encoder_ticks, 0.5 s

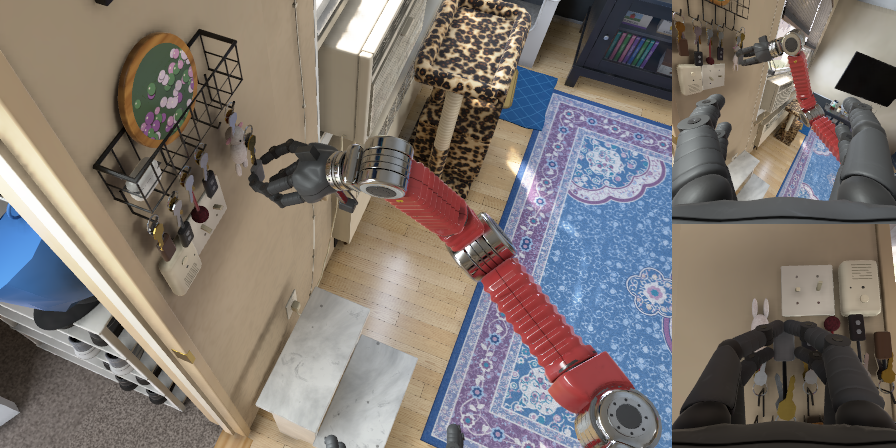R joints 88 41 -31 85 -132 93 109, 684 -377 1358, 84 0 -54, 0 100 0, 0, tips 18 -6 146, 18 7 145, -18 20 147, -18 -21 147. L joints 86 27 -34 136 -112 65 -30, 349 -49 1411, 39 -92 -7, -87 -39 29, 126, tips 18 74 147, 18 -74 147, -18 -74 147, -18 74 147. Torso joints 454. Camera 375 86 2138, 19 -47 -86, -92 -38 1
3047,2519,1697,3019,548,3103,3289,0,18,-6,146,18,7,145,-18,20,147,-18,-21,147,3022,2356,1665,3595,774,2792,1705,126,18,74,147,18,-74,147,-18,-74,147,-18,74,147,454

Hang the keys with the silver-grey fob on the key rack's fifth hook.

3153,2454,1652,2846,562,3180,3227,0,18,-5,145,18,4,144,-18,14,145,-18,-15,145,3022,2355,1665,3595,774,2792,1705,126,18,74,147,18,-74,147,-18,-74,147,-18,74,147,454
